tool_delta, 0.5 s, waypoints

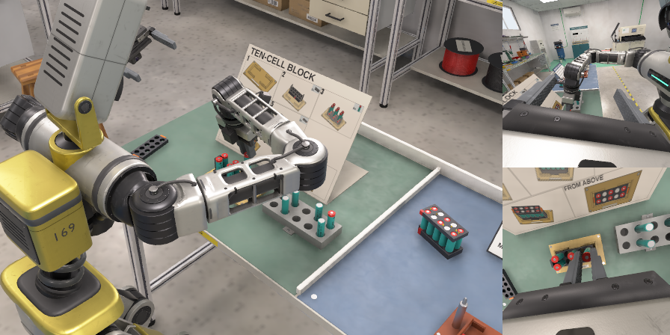R -10 864 1162, 21 95 22, 71 1 -70, 17. L -229 626 1198, 75 7 -66, -64 33 -70, 110. Base. Camera 996, 0 62 78, 100 0 0

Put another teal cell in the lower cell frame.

R486500542500500500483 L500500500 B500500500
